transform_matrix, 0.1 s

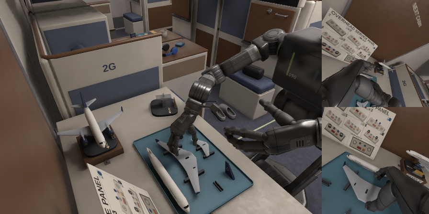R 631 -9 76, -3 25 -97, 100 9 -1, 74, tips 15 2 124, 24 91 126, 6 91 125, -10 40 66, -21 39 60. L 592 195 366, 7 -98 -16, -93 -13 34, 96, tips 15 12 123, 21 -106 124, 4 -106 125, -13 -107 122, -28 -104 102. Base. Camera 928 464 694, -31 -73 -60, -91 41 -3
right matrix: -0.084 0.996 -0.028 0.631 0.964 0.088 0.252 -0.009 0.254 -0.006 -0.967 0.076; gripper: 0.074; thumb: 0.015 0.002 0.124; index: 0.024 0.091 0.126; middle: 0.006 0.091 0.125; ring: -0.010 0.040 0.066; little: -0.021 0.039 0.060
left matrix: 0.353 -0.933 0.073 0.592 -0.127 -0.125 -0.984 0.195 0.927 0.338 -0.163 0.366; gripper: 0.096; thumb: 0.015 0.012 0.123; index: 0.021 -0.106 0.124; middle: 0.004 -0.106 0.125; ring: -0.013 -0.107 0.122; little: -0.028 -0.104 0.102
base: 0.000 0.000 0.000

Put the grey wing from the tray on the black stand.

right matrix: -0.085 0.996 -0.023 0.630 0.962 0.088 0.257 -0.004 0.258 0.000 -0.966 0.063; index: 0.023 0.090 0.125; little: -0.021 0.039 0.059
left matrix: 0.352 -0.933 0.073 0.592 -0.129 -0.126 -0.984 0.195 0.927 0.336 -0.164 0.366
